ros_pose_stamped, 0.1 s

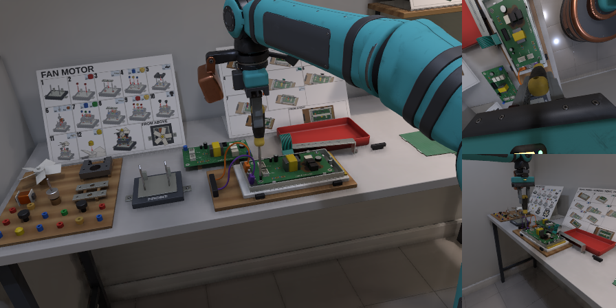R 559 277 215, 1 -3 -100, -99 -13 -1, 31. Camera -210 266 566, 86 9 -50, 5 -100 -8
pose: {position: {x: 0.5588, y: 0.2771, z: 0.2151}, orientation: {x: 0.753, y: -0.658, z: 0.013, w: 0.006}}
gripper: {position: 0.0309}

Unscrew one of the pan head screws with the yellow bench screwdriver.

pose: {position: {x: 0.5582, y: 0.2760, z: 0.2129}, orientation: {x: 0.914, y: -0.406, z: 0.014, w: 0.003}}
gripper: {position: 0.0003}
